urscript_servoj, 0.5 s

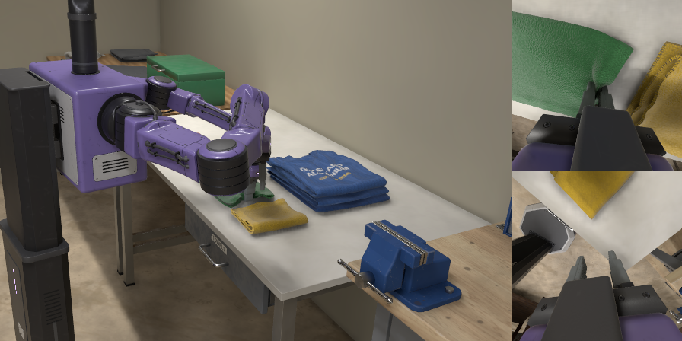R joints 87 90 101 141 -50 -113 41, 347 -297 981, 8 -1 -100, 73 -68 7, 43. L joints 80 -4 80 62 -68 -103 91, 513 -56 818, 3 16 -99, -14 -98 -17, 12. Torso joints 737. Base. Camera -453 -1355 1546, 56 74 -37, 80 -59 5
servoj([1.5173, 1.5652, 1.7612, 2.4561, -0.8808, -1.9806, 0.7218]) # right
rq_move(138) # right
servoj([1.3971, -0.0638, 1.3999, 1.0781, -1.1806, -1.7966, 1.5938]) # left
rq_move(223) # left
set_torso([0.737])
set_base([0.000, 0.000, 0.0000])

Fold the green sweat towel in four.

servoj([1.5173, 1.5603, 1.7613, 2.4519, -0.8792, -1.9830, 0.7235]) # right
servoj([1.3968, -0.0500, 1.3965, 1.0837, -1.1721, -1.7953, 1.5882]) # left
rq_move(239) # left
